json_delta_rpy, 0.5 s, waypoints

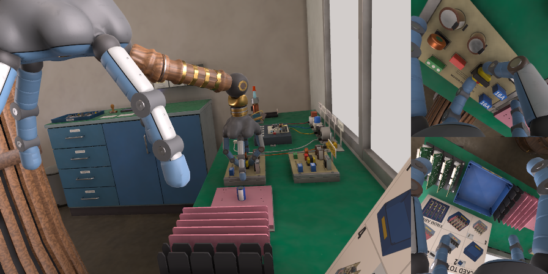R 710 -208 339, 0 0 -100, 0 100 0, 195, tips 0 -110 179, 109 0 179, 0 109 179, -109 0 179. L 552 549 47, -2 6 -100, 95 31 0, 23, tips 0 21 177, 117 0 177, 0 -22 177, -116 0 177. Base. Camera 973 -407 428, -50 83 -25, 87 48 -13

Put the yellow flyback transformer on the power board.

{"right": {"position": {"x": -0.2, "y": 0.2, "z": -0.2}, "rotation": {"roll": 0.0, "pitch": 0.1, "yaw": 0.0}}, "left": {"position": {"x": -7.5, "y": -2.3, "z": 29.7}, "rotation": {"roll": 0.1, "pitch": 0.0, "yaw": 0.0}, "grip": 0.11, "thumb": {"thumb_x": 0.0, "thumb_y": -2.4, "thumb_z": -0.8}, "index": {"index_x": 0.4, "index_y": 0.0, "index_z": 0.1}, "middle": {"middle_x": 0.1, "middle_y": 0.6, "middle_z": -0.5}, "ring": {"ring_x": -0.7, "ring_y": 0.0, "ring_z": -0.7}}}
